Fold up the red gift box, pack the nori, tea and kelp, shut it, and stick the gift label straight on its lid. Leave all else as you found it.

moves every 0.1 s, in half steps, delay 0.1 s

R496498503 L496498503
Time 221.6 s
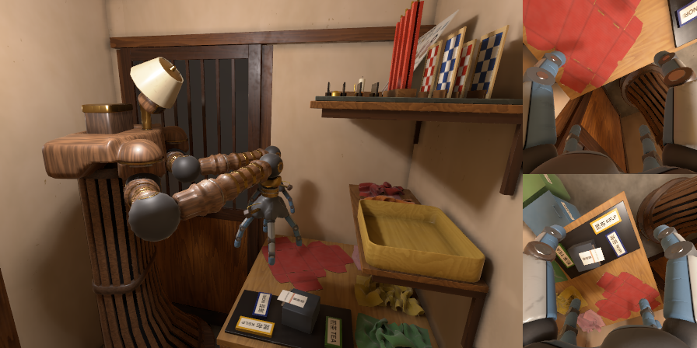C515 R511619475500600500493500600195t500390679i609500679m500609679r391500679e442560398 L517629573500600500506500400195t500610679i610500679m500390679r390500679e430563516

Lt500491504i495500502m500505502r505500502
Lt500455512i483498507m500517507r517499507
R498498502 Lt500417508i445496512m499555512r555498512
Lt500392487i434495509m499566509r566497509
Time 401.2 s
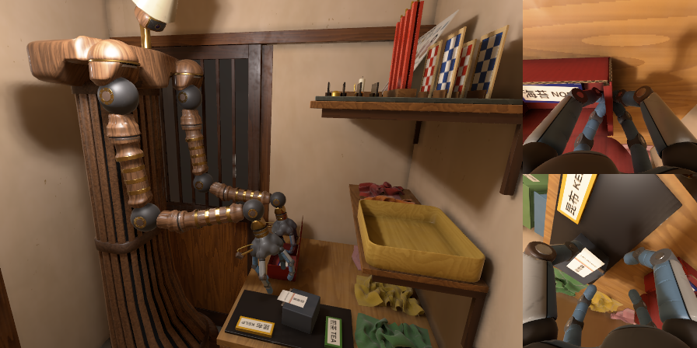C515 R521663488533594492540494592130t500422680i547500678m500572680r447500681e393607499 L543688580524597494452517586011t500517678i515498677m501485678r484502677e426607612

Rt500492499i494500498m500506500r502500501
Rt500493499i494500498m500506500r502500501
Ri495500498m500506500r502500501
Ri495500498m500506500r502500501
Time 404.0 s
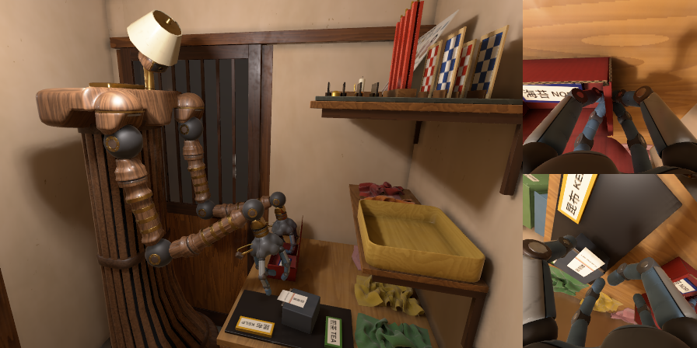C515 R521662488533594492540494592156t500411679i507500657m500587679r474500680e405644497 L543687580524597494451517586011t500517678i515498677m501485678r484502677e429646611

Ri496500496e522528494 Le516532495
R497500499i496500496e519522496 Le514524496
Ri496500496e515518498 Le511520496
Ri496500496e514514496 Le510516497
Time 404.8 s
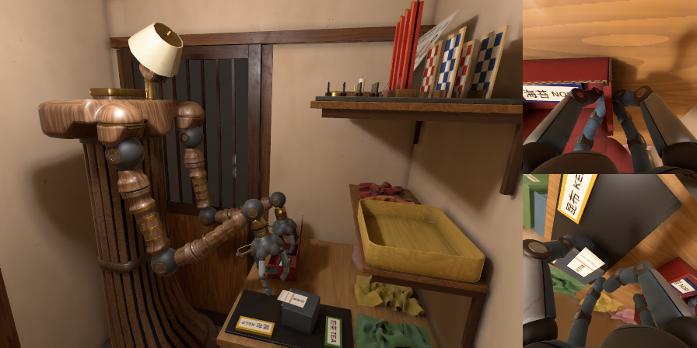C515 R520662488533594492540494592156t500411679i498500648m500587679r477500679e410653496 L543687580524597494451517586011t500517678i515498677m501485678r484502677e432655610

Ri497500496
Ri497500496
Ri497500496
Ri497500496
Ri497500496r502500500
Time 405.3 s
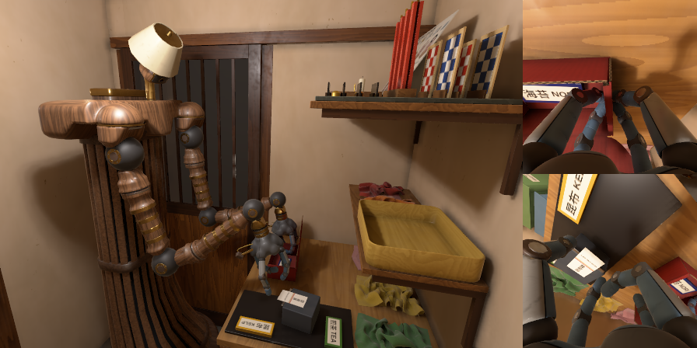C515 R521662488533594492539494592156t500411679i494500642m500587679r477500679e410654496 L543687580524597494451517586011t500517678i515498677m501485678r484502677e432656610

Ri497500496r506500497
Ri497500496
Ri497500496r506500497
Ri497500496r505500497
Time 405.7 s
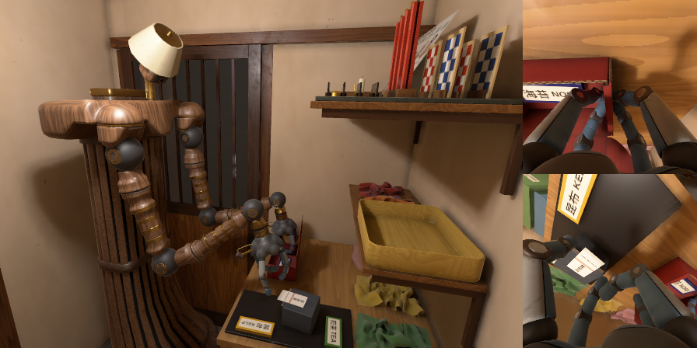C515 R521662488533594492539494592156t500411679i491500638m500587679r482500677e410654496 L543687580524597494451517586011t500517678i515498677m501485678r484502677e432656610

Ri497500496r505500497
Ri497500496r505500497
Ri498500496r505500497
Ri498500496r505500497
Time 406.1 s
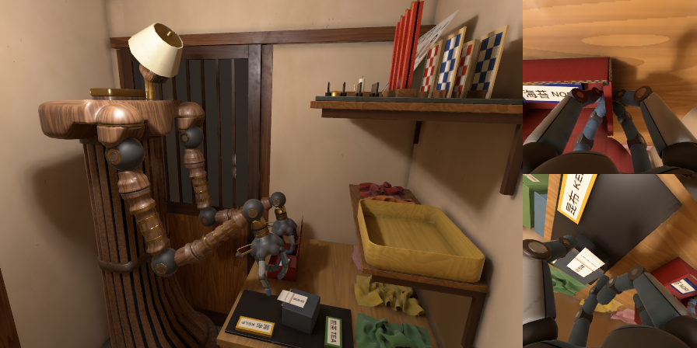C515 R521662488533594492539494592156t500411679i487500633m500587679r488500673e410654496 L543687580524597494451517586011t500517678i515498677m501485678r484502677e432656610

Ri498500496r505500497
Ri498500496r505500497
Ri498500496r505500497
Ri498500497r505500497
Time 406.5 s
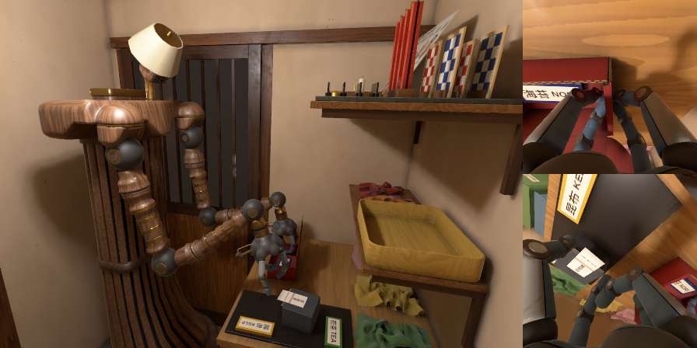C515 R521662488533594492539494592156t500411679i485500628m500587679r494500670e410654496 L543687580524597494451517586011t500517678i515498677m501485678r484502677e432656610

R502500496i498500497r505500497
R513500487501498502500i498500497r505500497
R531500474500496504500i498500497r504500497
R553500459500496504500i498500497r504500497
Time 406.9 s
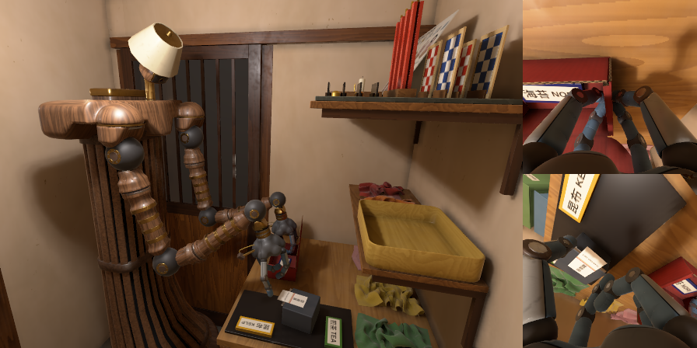C515 R523663486532594492539495592156t500411679i483500625m500587679r500500667e412653495 L543687580524597494451517586011t500517678i515498677m501485678r484502677e432656610

R568502446500494507500i498500498r504500497
R575502439501494509500i498500498
R575500439500494507500i498500498r503500498
R575498439500494507500i498500497r503500498
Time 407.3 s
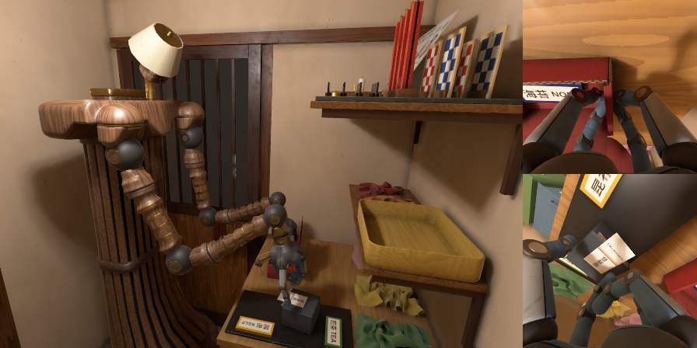C515 R538664474526596494535497594156t500411679i480500622m500587679r504500664e427647490 L543688580524597494451517586011t500517678i515498677m501485678r484502677e432656610

R575500439501492506500i498500497r503500498
R578500440501492506500i498500497r503500498
R575500439499494505500i498500497r503500498
R573500443499494505500i498500497r503500498
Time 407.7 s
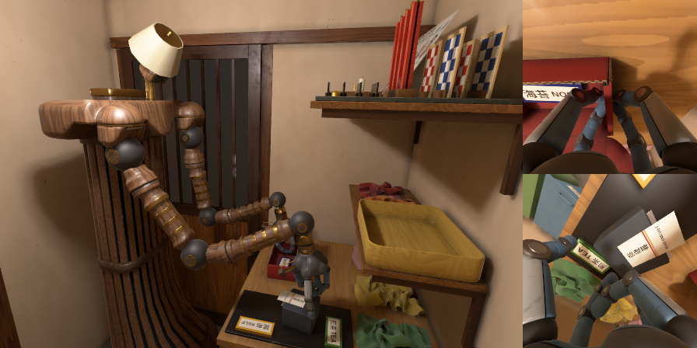C515 R555664461520598496530498595156t500411679i478500619m500587679r507500661e444636482 L543687580524597494451517586011t500517678i515498677m501485678r484502677e432656610

R562500451500494504500i498500497r503500498
R542498465i498500497r503500498
R521496481497498499500i498500497r503500498
R506496494i498500497
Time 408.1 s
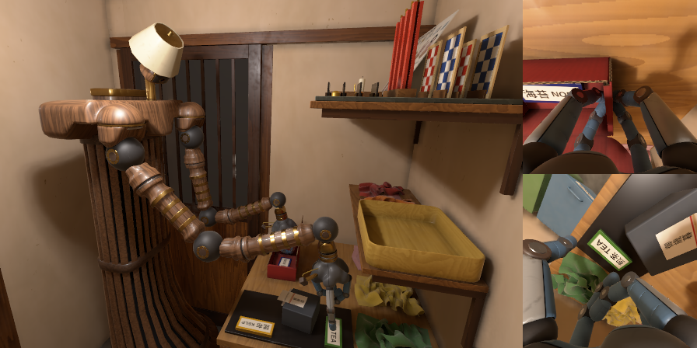C515 R567665451516599497526499596156t500411679i476500616m500587679r510500659e456623476 L543688580524597494452517586011t500517678i515498677m501485678r484502677e432656610

R500498500499500498500
hold
hold
R500510500501500502500 Lt500496498i496504498m496505497r504496498
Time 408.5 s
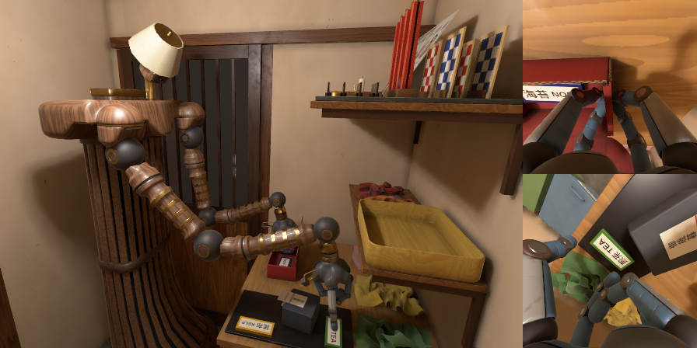C515 R568665451517598496526499597156t500411679i475500614m500587679r511500659e457622475 L543687580524597494451517586011t500517678i515498677m501485678r484502677e432656610

R503522501501502506500 Lt500499500i500501500m500501500r500499500
R505534501503502510500 Lt500501500i501500500m500499500r499500500
R507542500502502511500 Lt500502500i502501500m499499500r498500500
R504546500502500511500 Lt500502500i502501500m499498500r498499500
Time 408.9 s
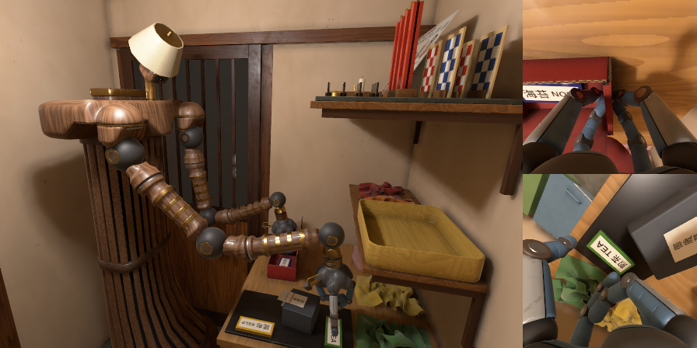C515 R569671451511599498527499596156t500411679i475500614m500587679r511500659e460620475 L543687580524597494452517586014t500518678i516497678m502484678r483503677e432656610

R503542501502500508500 Lt500503500i503501500m499497500r497499500
R498538501 Lt500509500i510502500m499488500r490498500
R498534501499500503500 Lt500513500i515502501m499485500r485498501
R497530502499500503500 Lr488498501
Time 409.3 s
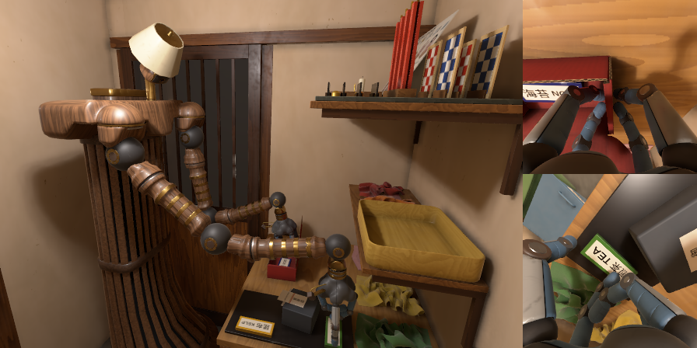C515 R570681451506600499527500596156t500411679i475500614m500587679r511500659e463615475 L543687580524597494452517586027t500525678i522499677m501477678r477502677e432656610

R498524501501500502500 Lt500505501i507501501m499493501
R498522501 Lr498499501
R498520501
R496518500 Li501500500
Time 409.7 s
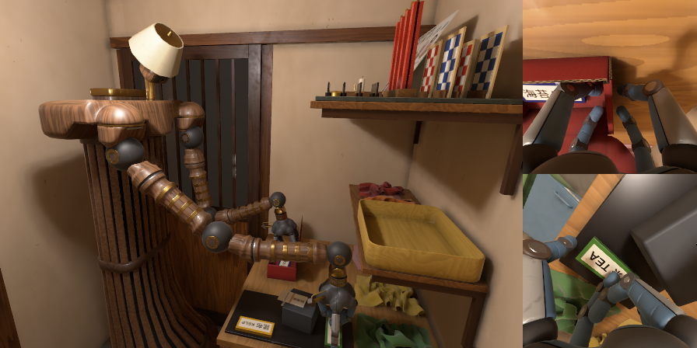C515 R570687451504600499527500596156t500411679i475500614m500587679r511500659e465614475 L543687580524597494452517586045t500532679i532500679m500468679r468500678e432656610

R496514500 L498496501
R498506501 L497488502499500498500
L492476502499500494500
R497500502m499501500 L489460502497498490500
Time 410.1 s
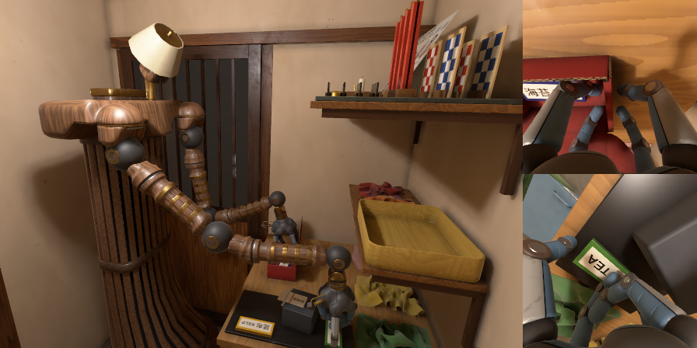C515 R570689451504600499527500596156t500411679i475500614m501587679r511500659e465614475 L543686580524597494452518586045t500532679i533500679m500468679r468500679e432656610

Rm498502500 L486448504496498486500
Rm498503499 L486442508495498484500
Rm498504499 L485444518494498485500
L487456545491498485500
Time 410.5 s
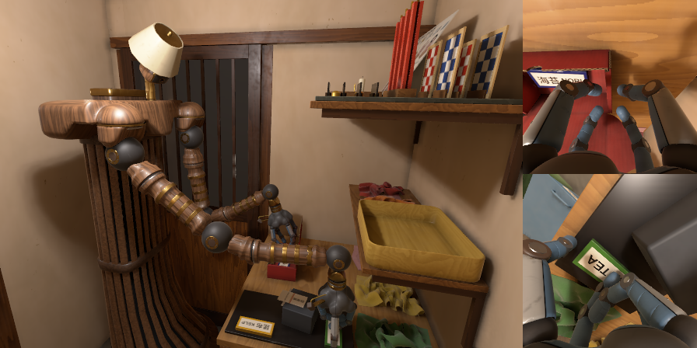C515 R570690451504600500527499596156t500411679i475500614m499587679r511500659e465614475 L540674581535593491453526584045t500532679i533500679m500468679r468500679e427657612

Rm499502500 L491470571485498483500
Rt500498500m500499501 L493480581484500484500
Rm501498501 L492484577486500485500
Rm502498501 L494488557491500489500
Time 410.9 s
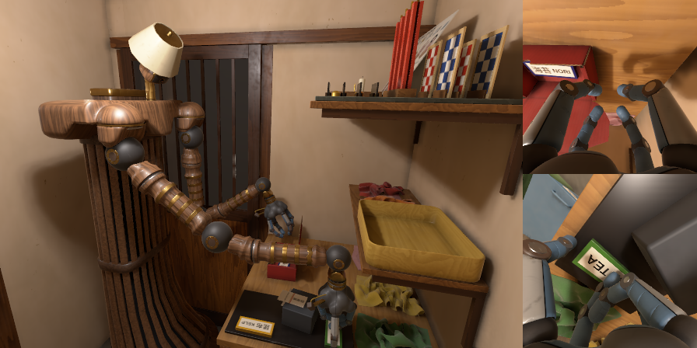C515 R570690451504600499527499596158t500411679i475500614m499589678r511500659e465614475 L539668593545588483455538581045t500532679i533500679m500468679r468500679e417658617

Rt500501500m503498501 L495492535493498492500
Rm504498501 L498496515
R497500499
Rm503497500
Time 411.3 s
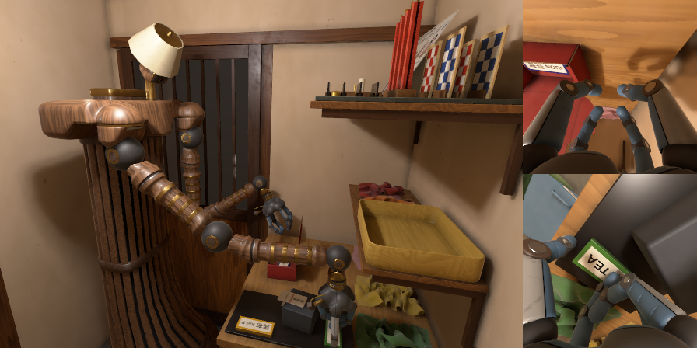C515 R570689451504600500528499596158t500411679i475500614m500588679r511500659e465614475 L539667602550584479457545578045t500532679i533500679m500468679r468500679e412658619

Rm502498500 L497498499
Rt500510501m501501500
Rm500496500
Rt500510500m500494500
Rt500510500
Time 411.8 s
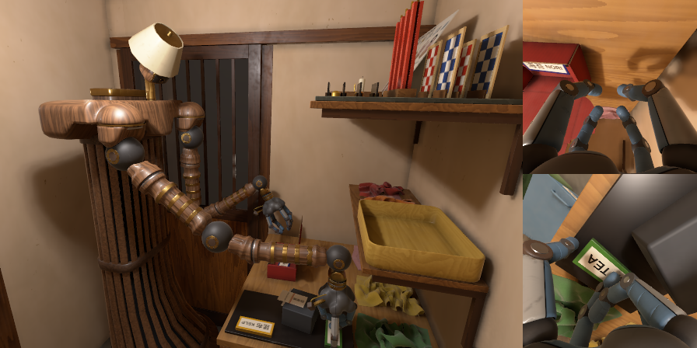C515 R570689451504600499528499596152t500416680i475500614m501588679r511500659e465614475 L539666602550584479457545578045t500532679i533500679m500468679r468500679e412658619

Rt500510500m500495501
Rt500510500
Rt500511499
Rt500510499
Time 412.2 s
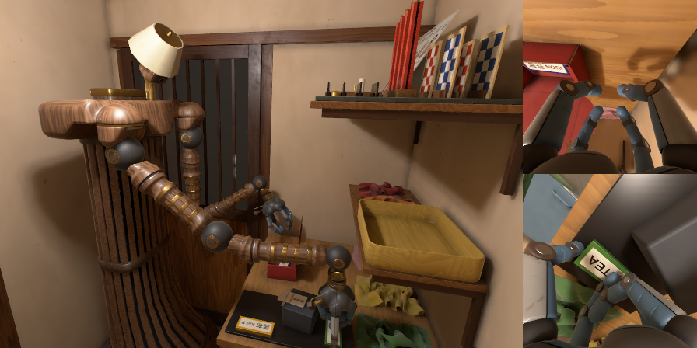C515 R570689451504600499527500596139t500426679i475500614m501585679r511500659e465614475 L539667602550584479457545578045t500532679i533500679m500468679r468500679e412658619

Rt500510499m500496500
hold
hold
hold
